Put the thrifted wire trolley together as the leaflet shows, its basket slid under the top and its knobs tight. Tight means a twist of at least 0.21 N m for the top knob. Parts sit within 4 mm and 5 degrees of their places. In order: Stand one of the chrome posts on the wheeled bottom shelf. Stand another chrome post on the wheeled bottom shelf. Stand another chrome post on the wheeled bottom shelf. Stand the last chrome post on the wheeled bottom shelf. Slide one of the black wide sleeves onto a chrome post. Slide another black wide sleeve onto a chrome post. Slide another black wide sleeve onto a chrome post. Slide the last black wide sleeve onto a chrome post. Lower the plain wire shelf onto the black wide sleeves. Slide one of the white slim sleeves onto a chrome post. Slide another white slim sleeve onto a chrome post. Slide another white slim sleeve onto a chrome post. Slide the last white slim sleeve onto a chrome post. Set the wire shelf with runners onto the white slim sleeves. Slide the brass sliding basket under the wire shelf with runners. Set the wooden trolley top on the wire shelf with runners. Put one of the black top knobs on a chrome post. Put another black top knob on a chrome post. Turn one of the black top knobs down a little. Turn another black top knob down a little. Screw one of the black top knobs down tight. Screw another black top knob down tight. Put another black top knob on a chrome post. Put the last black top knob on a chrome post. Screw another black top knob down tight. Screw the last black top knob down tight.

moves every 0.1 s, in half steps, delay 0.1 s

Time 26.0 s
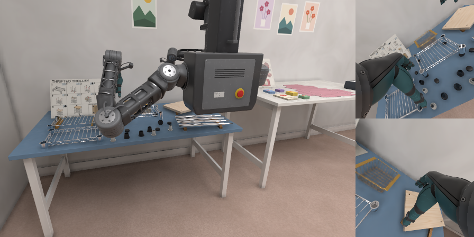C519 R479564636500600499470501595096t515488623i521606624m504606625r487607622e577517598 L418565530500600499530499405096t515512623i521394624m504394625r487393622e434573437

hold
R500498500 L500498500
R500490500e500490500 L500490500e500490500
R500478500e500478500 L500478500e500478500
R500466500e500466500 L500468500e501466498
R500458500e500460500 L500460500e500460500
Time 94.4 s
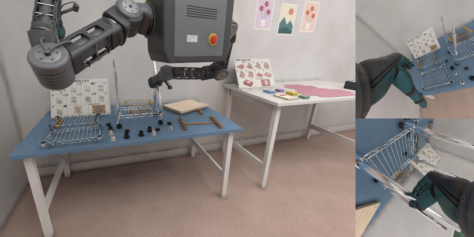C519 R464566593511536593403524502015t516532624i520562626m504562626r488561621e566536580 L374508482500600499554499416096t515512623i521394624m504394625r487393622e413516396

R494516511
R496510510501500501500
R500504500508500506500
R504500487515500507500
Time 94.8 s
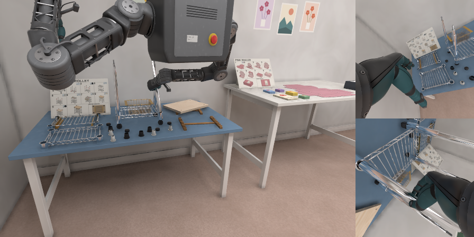C519 R463570594511536593403525502015t516532624i520562626m504562626r488561621e565537579 L374508482500600499554499416096t515512623i521394624m504394625r487393622e413516396

R512498475521500510500
R516496468525500512500
R519496462528500515500e506512486
R520498461528500515500
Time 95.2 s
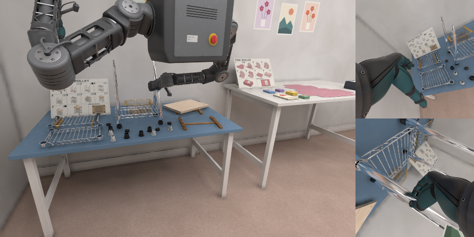C519 R464569591510524597402518505015t515532624i520562625m504562626r488562621e566539577 L374508482500600499554499416096t515512623i521394624m504394625r487393622e413516396

R519500462527500513500
R518502463524500513500
R515502469518500510500
R512502478511500506500
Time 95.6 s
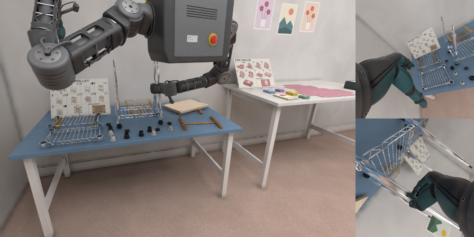C519 R468569583508507599401507507015t515532624i520562625m504562626r488562621e567542573 L374508482500600499554499416096t515512623i521394624m504394625r487393622e413516396

R506502489507500502500
Rt500523491i500483493m500495497r500499500
hold
R499498501
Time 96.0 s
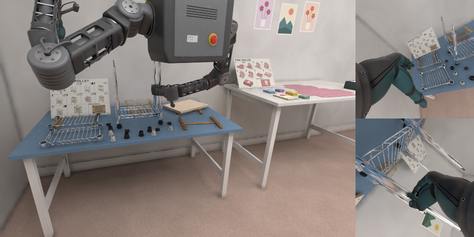C519 R470569580508501600400504508015t515532624i521562625m504562626r488562621e567543572 L374508482500600499554499416096t515512623i521394624m504394625r487393622e413516396

hold
hold
R500504500
R501510499
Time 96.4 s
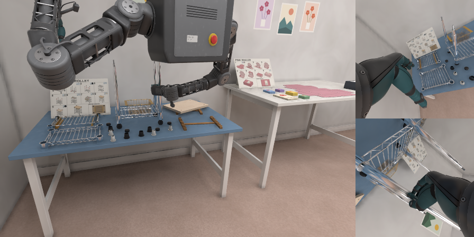C519 R470569580508501600400504508015t515532624i521562625m504562625r487562621e567543572 L374508482500600499554499416096t515512623i521394624m504394625r487393622e413516396

R503518497
R501526496
R501534496
R501536496i499482493m500495499r500498500
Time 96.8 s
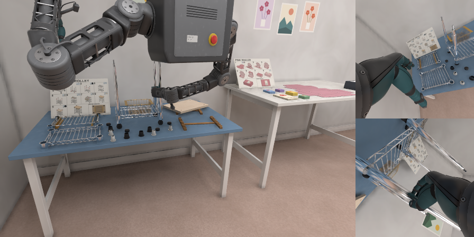C519 R470573580508501600400504508015t515532624i521562625m504562625r487562621e567544571 L374508482500600499554499416096t515512623i521394624m504394625r487393622e413516396

R501530499
R501520499
R501510499r500497499
hold
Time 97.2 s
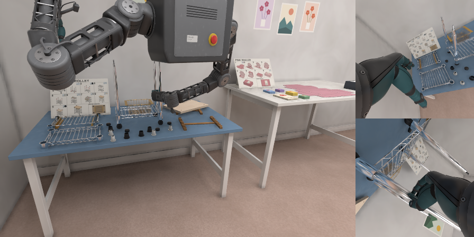C519 R470578579508501600400504508015t515532624i522562625m504562626r487561622e566545569 L374508482500600499554499416096t515512623i521394624m504394625r487393622e413516396

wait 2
Rt499512496i499491497m500498499r500499500
Rt500501500i500499500m500499500r501500500
Rt500498500i500502500m500502500r500502500
Rt500496500i500504500m500504500r500505500
Rt500491500i500510500m500511500r500510500
Rt500490500i500511500m500510500r500511500
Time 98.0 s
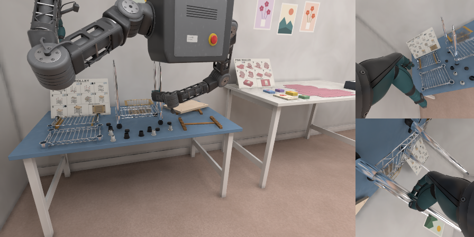C519 R470578579508502600400504508020t515529624i522564626m504564626r487563622e566545569 L374508482500600499554499416096t515512623i521394624m504394625r487393622e413516396

Rt500493500i500507500
Rt500498500
hold
Ri499499500
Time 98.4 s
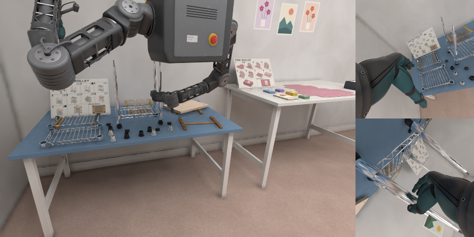C519 R470578579508502600400504508039t515520624i522574626m504574626r487574622e566545569 L374508482500600499554499416096t515512623i521394624m504394625r487393622e413516396

hold
hold
R499498493
R499494482e492500500
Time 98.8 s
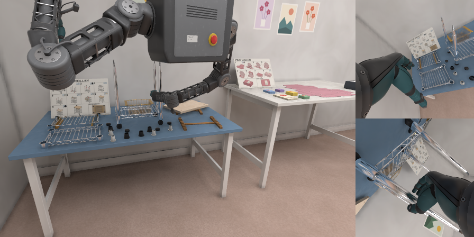C519 R470578579508502600400504508038t515520625i521573626m504574626r487574622e566545569 L374508482500600499554499416096t515512623i521394624m504394625r487393622e413516396

R496490462
R494484445
R494484439
R497486450
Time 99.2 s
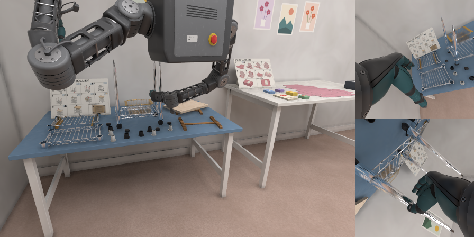C519 R469576571508501600400504508038t515520625i521573626m504574626r487574622e564546567 L374508482500600499554499416096t515512623i521394624m504394625r487393622e413516396

R499492470
R500496489500500500500
hold
hold
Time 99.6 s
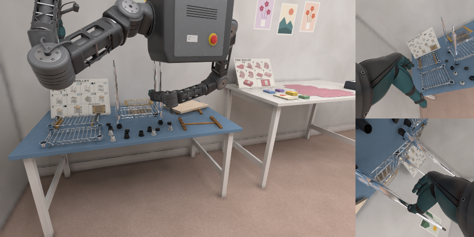C519 R469574565508502600400504508038t515520625i521573626m504574626r487574622e563549564 L374508482500600499554499416096t515512623i521394624m504394625r487393622e413516396

hold
Rt500496501i500505501m500495498r500499500
Rt499487502i498516502m501482487r501486493
Rt500476500i496524500m502471467r502470476
Rt500473497i495525497m502477458r502468457
Rt500480497i496517496m502489464r503482455
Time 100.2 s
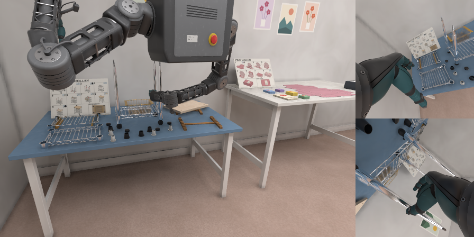C519 R469575566508502600400504508049t515508626i519588627m505555611r487558613e563549564 L374508482500600499554499416096t515512623i521394624m504394625r487393622e413516396

Rm501497484r501494473
Rt500496499m500499494r500500487
Rm500500497r500501495
hold
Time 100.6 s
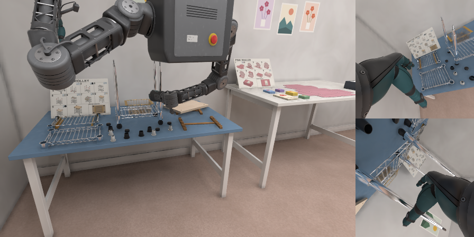C519 R469575566508502600400504508071t515488623i515605624m506543577r490539569e563549564 L374508482500600499554499416096t515512623i521394624m504394625r487393622e413516396

hold
hold
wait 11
R500504497493504507500t500516502i500483502
R502508493484506512500t500517502i500482502
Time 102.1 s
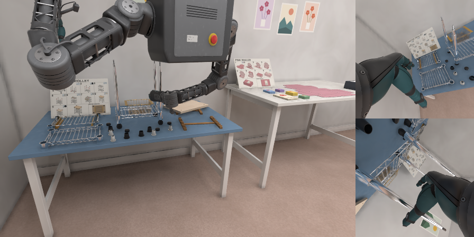C519 R469575566508502600400504508071t515488623i515605624m506543574r490541566e563549564 L374508482500600499554499416096t515512623i521394624m504394625r487393622e413516396

R504516487471512525500t500515501i500485501
R509520483461516532500t500510500i500489500
R509524480453522540500t500510500i500489500e508514470
R509526480450522543500t500512500i500488500e512512472
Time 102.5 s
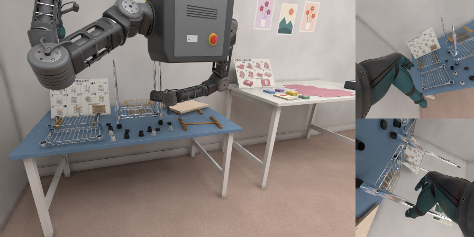C519 R471579563514525596402489518041t515507625i515584626m506543574r490541566e564551560 L374508482500600499554499416096t515512623i521394624m504394625r487393622e413516396

R510528482450522543500t500510500i500495500e519510473
R513528482450522543500t500499500i500498500e527508474
R514528483448522544500t500507499i501490499m500500498r500500498e532506475
R513528485448522544500t500501499i500497499m499500500r500499500e537502478
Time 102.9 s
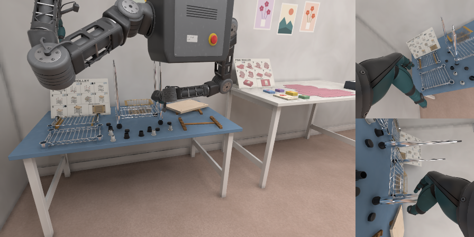C519 R473586558515561577413471540029t515516625i515576626m506543574r490541566e567553554 L374508482500600499554499416096t515512623i521394624m504394625r487393622e413516396

R514530486450522543500t501512498i501489498m500500498r500500498e543498481
R516530485450524543500t500499500i499504500m500500501r500500501e546496484
R514530486448522544500t500499501
R511526492448522544500
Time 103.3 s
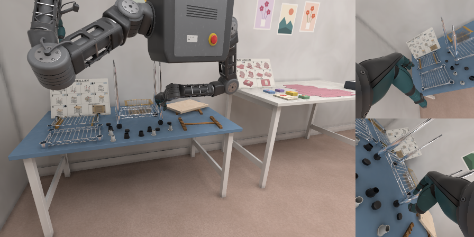C519 R475593554503587549431466564020t515522624i515570625m506543573r490540565e575553550 L374508482500600499554499416096t515512623i521394624m504394625r487393622e413516396

R498516507448522544500
R484512521448522542500
R474522525450522543500e524488507
R477542519450522543500
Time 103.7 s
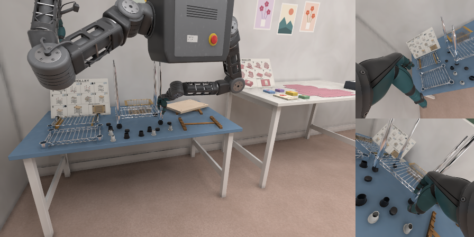C519 R473597555480597516452476584024t515519625i515574625m506543574r490540566e584551549 L374508482500600499554499416096t515512623i521394624m504394625r487393622e413516396

R486566503450522543500
R494580491454520539500
R500572486466516531500
R499550490476510521500
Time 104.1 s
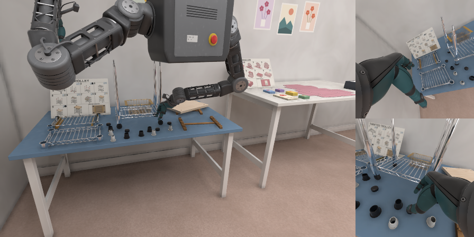C519 R469609554454588490469495595024t515519625i515574625m506543574r490540566e588549547 L374508482500600499554499416096t515512623i521394624m504394625r487393622e413516396

R500524494489506511500
R500508500496502504500
hold
hold
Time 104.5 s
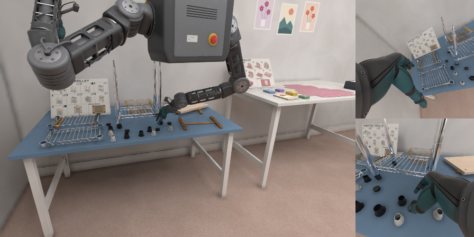C519 R469614553447584485473501596024t515519625i515574625m506543574r490540566e589550544 L374508482500600499554499416096t515512623i521394624m504394625r487393622e413516396

hold
R489506500
R477514500e475510502
R459524498e458518499
R449532499
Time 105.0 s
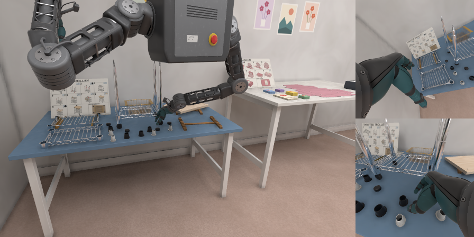C519 R466616553448584485473501596024t515519625i515574625m506543574r490540566e587551544 L374508482500600499554499416096t515512623i521394624m504394625r487393622e413516396

R449538496
R458538497
R475536497
R489532500
